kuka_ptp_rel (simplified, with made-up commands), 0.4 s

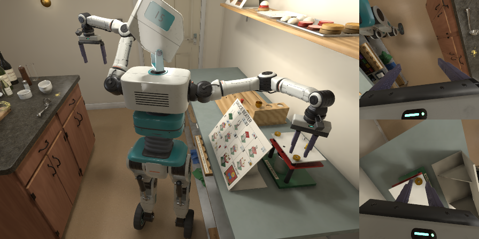R joints 129 74 43 78 81 100 41, -166 -674 214, 0 0 -100, 31 95 0, 44. L joints 138 -9 93 85 43 98 101, 329 502 383, 0 0 -100, 0 100 0, 128. Torso joints 393. Base. Camera -906 -289 835, 81 15 -56, 18 -98 -1

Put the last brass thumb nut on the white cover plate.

R: PTP_REL {A1 -7.72, A2 -12.81, A3 11.80, A4 10.50, A5 -6.18, A6 -3.64, A7 -2.04}
L: PTP_REL {A1 0.00, A2 0.06, A3 0.00, A4 -0.05, A5 0.00, A6 0.01, A7 0.00}
